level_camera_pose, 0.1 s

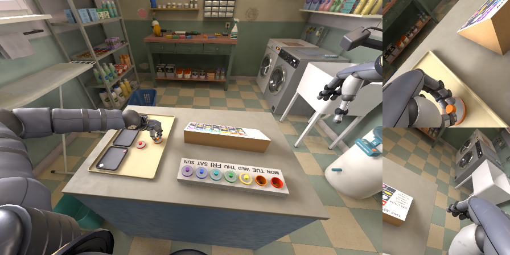R 385 217 328, 0 100 0, 34 0 94, 96, tips 15 -12 123, 21 106 124, 4 106 125, -13 107 122, -28 104 102. L -178 528 505, 0 100 0, -37 0 -93, 11, tips 15 -33 125, 24 -58 126, 7 -59 126, -10 -40 66, -21 -39 60. Base. Head 20 42. Camera 556, 0 67 74, 100 0 0
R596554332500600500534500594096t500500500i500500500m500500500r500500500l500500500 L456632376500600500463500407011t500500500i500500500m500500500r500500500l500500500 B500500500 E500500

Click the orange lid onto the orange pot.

L455632376500600500462500407000t500497499i499501499m500505499
